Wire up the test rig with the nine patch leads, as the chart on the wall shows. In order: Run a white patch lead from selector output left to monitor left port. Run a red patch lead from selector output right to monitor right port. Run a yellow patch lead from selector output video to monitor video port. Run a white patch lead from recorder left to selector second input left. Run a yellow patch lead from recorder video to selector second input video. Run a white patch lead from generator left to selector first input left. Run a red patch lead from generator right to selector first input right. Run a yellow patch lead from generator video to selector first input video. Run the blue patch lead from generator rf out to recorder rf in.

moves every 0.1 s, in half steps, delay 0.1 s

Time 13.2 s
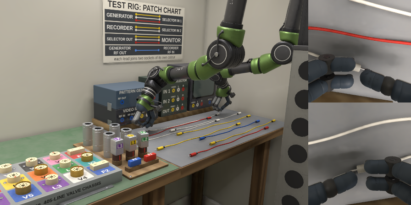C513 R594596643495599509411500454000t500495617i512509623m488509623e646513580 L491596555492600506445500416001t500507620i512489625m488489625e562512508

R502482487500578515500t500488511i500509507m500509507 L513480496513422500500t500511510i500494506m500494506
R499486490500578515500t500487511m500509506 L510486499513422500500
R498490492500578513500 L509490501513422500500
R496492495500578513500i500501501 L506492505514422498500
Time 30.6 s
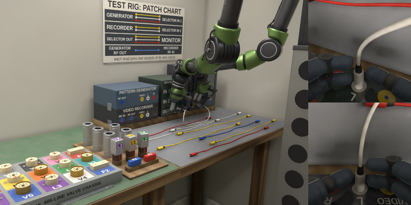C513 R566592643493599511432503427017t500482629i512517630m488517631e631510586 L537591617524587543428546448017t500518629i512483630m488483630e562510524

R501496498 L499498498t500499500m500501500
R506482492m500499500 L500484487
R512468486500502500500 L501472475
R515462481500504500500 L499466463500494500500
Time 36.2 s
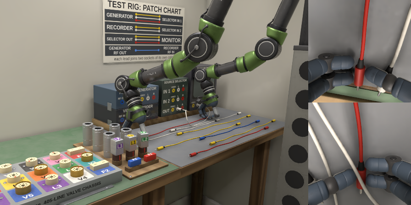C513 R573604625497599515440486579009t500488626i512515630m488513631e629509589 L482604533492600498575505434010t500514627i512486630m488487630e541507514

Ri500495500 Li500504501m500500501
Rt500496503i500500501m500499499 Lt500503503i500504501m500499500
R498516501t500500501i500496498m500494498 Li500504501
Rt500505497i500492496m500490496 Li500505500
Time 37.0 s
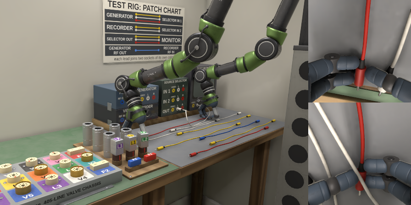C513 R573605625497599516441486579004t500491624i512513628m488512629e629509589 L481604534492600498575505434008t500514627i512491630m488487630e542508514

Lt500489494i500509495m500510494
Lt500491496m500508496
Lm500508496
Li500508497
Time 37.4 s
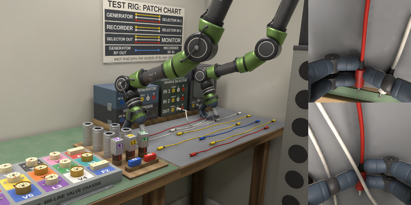C513 R573605625497599516441486579004t500491624i512512628m488512629e629509589 L481605534491600498575505434004t500512625i512492628m488490629e541508514

R500504500 L502502499
R500492500 L502490501
R498480499 L503480503
R498474499 L503472503
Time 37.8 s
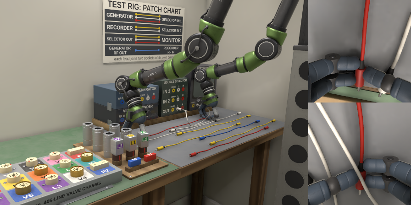C513 R572604625497599516440486579004t500490626i512512629m488511630e630510589 L481604534492600498575505434004t500512626i512492629m488490630e543508514

R501464491 L510464499501500502500t500491495m500509495
R509454481 L521454494502500506500
R512454478t500508495i500491496m500490495 L522454491502500508500
R511470482 L517468493
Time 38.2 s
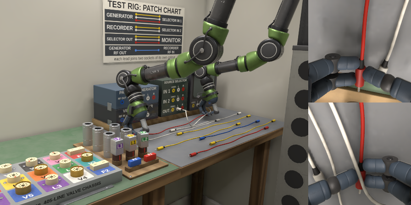C513 R573598624498599516440486579004t500490626i512512629m488511630e632510587 L483598534490599499575507434004t500512626i512492629m488490630e547510512

R506486492
hold
hold
hold
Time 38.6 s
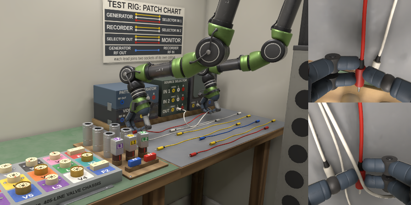C513 R574595622497599516440486579004t500490626i512511630m488511630e635511585 L484595533488599499574508434004t500512626i512492629m488490630e551511510

hold
hold
L504498499
hold
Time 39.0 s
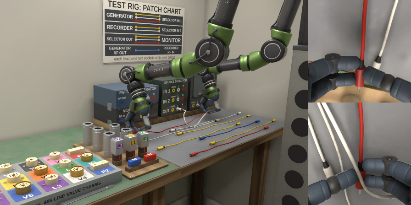C513 R573595622497599516440486579004t500490626i512511630m488511630e635511585 L484595533488599499575508434004t500512626i512492629m488490630e551511510

R502502499 L504500501
hold
hold
L502498499
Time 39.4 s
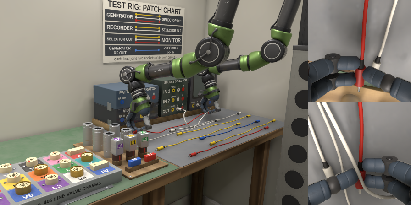C513 R574596622498599516440486579004t500490626i512511630m488511630e635511585 L484595533488599499575508434004t500512626i512492629m488490630e552511510

hold
R503496491501496502500 L505496496501504502500
R515488454502478508500 L527488479499520504500
R529476411507458515500 L553478461499540509500
R541468383506438519500 L580470454497558505500
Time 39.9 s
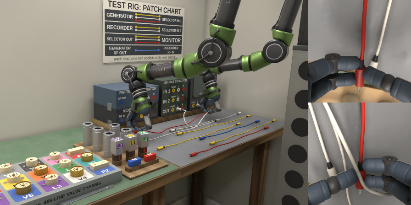C513 R575594616493598517433483573004t500490626i512511630m488511630e641512581 L487594531486599500568510427004t500512626i512492629m488490630e558512507

R546464383506428519500 L594464465494568500500
R542466420503424516500 L605466508491574499500
R536472466502424512500 L609472556492574500500
R526478509501428510500 L609480596495570506500
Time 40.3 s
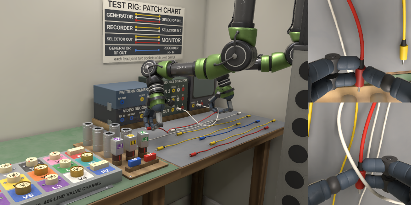C513 R581588601476596513412473539004t500490626i512511630m488511630e658513572 L504588530486599502533507406004t500512626i512492629m488490630e574513498

R521482535502432508500 L607484618501566510500
R519484547503436510500 L606486627505562511500
R518484553504438511500 L605486631507560508500
R518486553504438511500 L605488631506558506500
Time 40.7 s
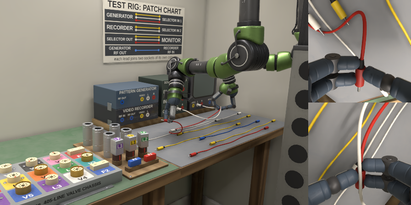C513 R584586608468595503405468503004t500490626i512511630m488511630e662512570 L521586551482598508497508400004t500512626i512492629m488490630e576512491

R517488555504440511500 L602490634504558505500
R514492560504440513500 L599494637501558504500
R509496564504440513500 L593496641499558502500
R503502570504438513500 L587502647491558499500
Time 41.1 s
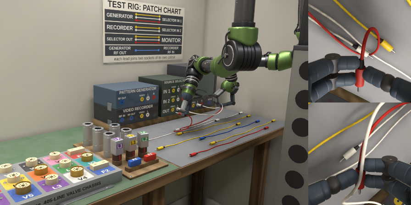C513 R586584617461592492413461471004t500490626i512511630m488511630e662512568 L537585573483597514464507407004t500512626i512492629m488490630e570513498

R496508575504438513500 L578508652484558495500
R491516578504440511500 L567516655480558496500
R483522582504442511500 L558520654482556497500
R480524577503452510500 L539522634487546500500
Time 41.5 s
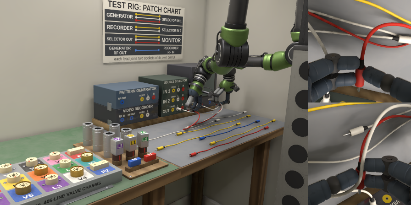C513 R585586630460589479431456442004t500490626i512511630m488511630e655513572 L549587598488599509435499424004t500512626i512492629m488490630e569510523

R473524569502464508500 L520520611494534500500
R468522558504478505500 L492520584498520499500
R461520550 L475520562
R470512532 L474514537502504499500
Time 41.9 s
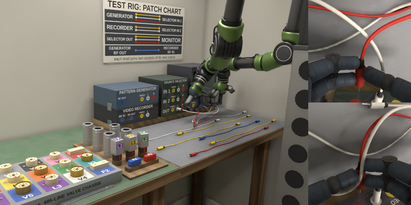C513 R580590640461588473443454432004t500490626i512511630m488511630e649513578 L551591614490599507424497435004t500512626i512492629m488490630e570505539

R482506518
hold
hold
hold
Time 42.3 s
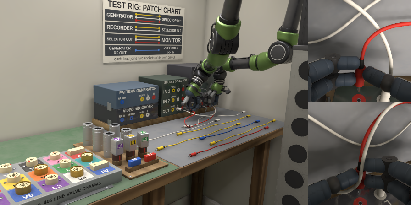C513 R577592644461588473444454431004t500490626i512511630m488511630e645512583 L548592617490599508424497435004t500512626i512492629m488490630e569502545

hold
L499498498
hold
R497498497
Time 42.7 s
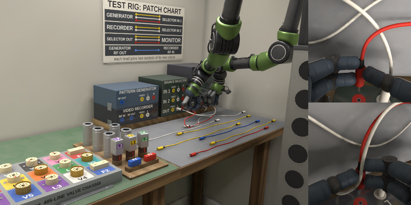C513 R577592644461588474444454431004t500490626i512511630m488511630e644512583 L548592617490599508424498435004t500512626i512492629m488490630e569502545

hold
hold
hold
hold
R493498504 L493500504
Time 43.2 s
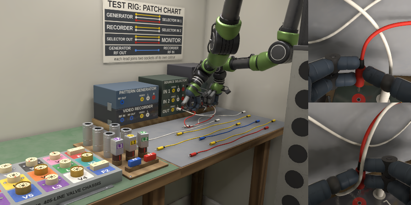C513 R577592643461588474444454431004t500490626i512511630m488511630e644512583 L548592617490599508424498435004t500512626i512492629m488490630e569502545

R488496510500498500500 L486502510502500499500
R484496515 L481500514
R486498515 L483500514
R487498512 L486498510
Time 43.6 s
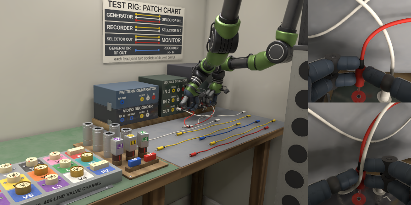C513 R575591645461588473444454431004t500490626i512511630m488511630e643512585 L546592619490599509424498435004t500512626i512492629m488490630e568501547

R490498509 L490498509
R492498507 L492496507
R494498506 L494496506
R495498504
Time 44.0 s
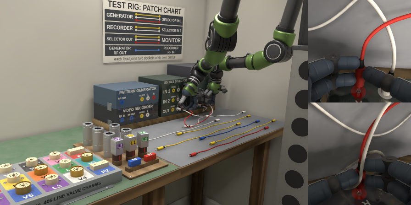C513 R573591647461588473444454431004t500490626i512511630m488511630e641512587 L544592621490599509424498435004t500512626i512492629m488490630e567499550

hold
hold
R493496504 L494496506
R490496509 L490494509
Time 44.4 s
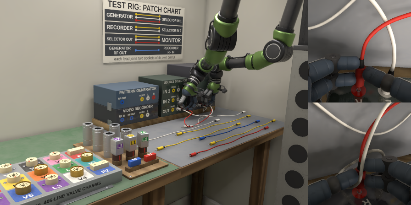C513 R573591648461588473444454431004t500490626i512511630m488511630e640511588 L544592621490599508424498435004t500512626i512492629m488490630e567498551

R488496510 L489492512
R488496510 L491494511
R495498504 L495496506
R496496501 L499496502
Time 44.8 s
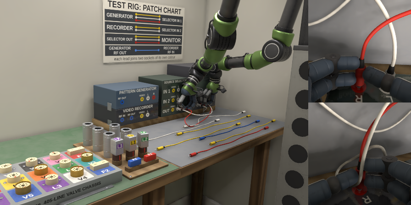C513 R572591648461588473444454431004t500490626i512511630m488511630e639511589 L543592622490599508424498435004t500512626i512492629m488490630e567497552

R498496501
hold
hold
Lm500509495
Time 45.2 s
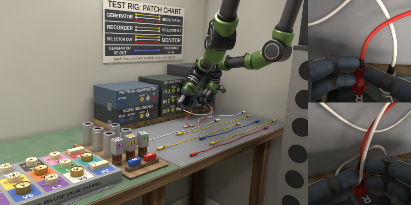C513 R572591648461588473444454431004t500490626i512511630m488511630e639511589 L543591622490599508424498435004t500512626i512492629m488490630e567498552

Rt500505498i500494497m500494496 Lt500494498i500505498m500505497
Rt500498501i500500499m500500498 Lt500501501i500497500m500499499
Rt500493503i500505501m500505500 Lt500505503i500492501m500494500
Rt500492503i500505501m500506500 L498498501t500505503i500492501m500494501
Rt500493503i500505501 Lt500505503i500492501m500494501
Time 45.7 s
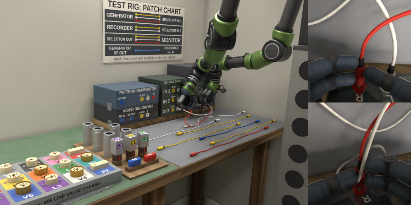C513 R572591649461588473444454431010t500486628i512514630m488513630e639511589 L543591623490599509424498435011t500515628i512487630m488487630e567498552

R501500496500502500500t500497501i500502500 Li500497500m500497500
R504500493503510503500m500501500 L504500493501504502500t500501500m500499500
R505500490506516506500t500501500 L505500488501508504500i500501500
R505500490506514506500m500499500 L503500489501508504500
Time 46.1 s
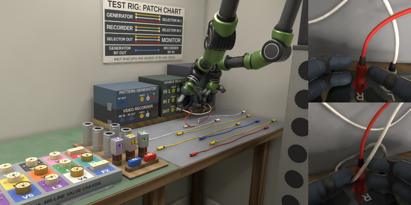C513 R572591649460588474443454432018t500481630i512517631m488517630e640511588 L543591623490599509424498436018t500518630i512483630m488483630e567498552

hold
R499498496503504503500
L499500498
hold
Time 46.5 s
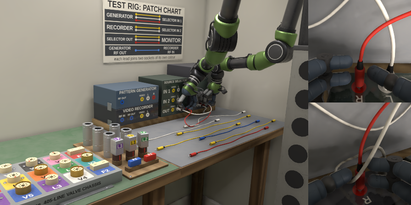C513 R572591648456587479441454434017t500482630i512517630m488516630e642512585 L543591622489599509421497438017t500517629i512483631m488483630e568499549

R499500498500500500500 Lt500501501
Rt500505500i500495500m500495500 Lt500496500i500505500m500505500
hold
Rt500505500i500495500m500495500 Lt500495500i500505500m500505500
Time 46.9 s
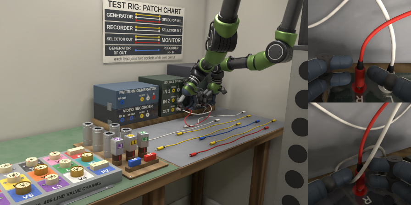C513 R572591648456587479441454434013t500485630i512515631m488514630e642512585 L543591622489599509421497438013t500516629i512485631m488485631e568499549

Rt500505500i500495500m500495500 Lt500495500i500505500m500505500
Rt500500499i500495500m500501500 Lt500501500i500505500m500501500
Rt500505497i500496498m500496498 Lt500499499i500501499
Rt500514490i500490494m500489494 Lt500490494i500507496m500507496
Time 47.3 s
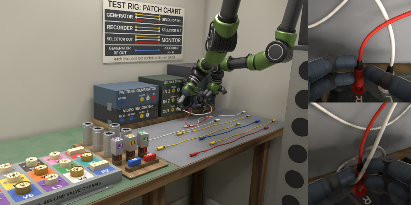C513 R572591648456587479441454434008t500486630i512511631m488512631e642512585 L543591622489599510421497438008t500514630i512490631m488488631e568499549

Rt500521484i500485490m500483490 Lt500482488i500512492m500513492
Rt500522483i500484489m500483489 Lt500478483i500516489m500517489
Rt500520484i500484490m500483490 Lt500480484m500517490
R498498501499500498500 L498498501i500516490
